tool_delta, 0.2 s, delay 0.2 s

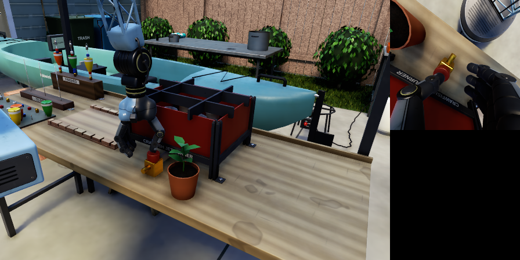R -161 441 807, 4 100 0, -100 4 0, 49, tips 0 -36 177, 30 35 178, 0 36 178, -30 35 178. Base. Camera 544, 1 42 91, 100 -3 0

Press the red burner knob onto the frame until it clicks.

R500468501496500500504t500497500i500500499m500500500r500500499 B500500500
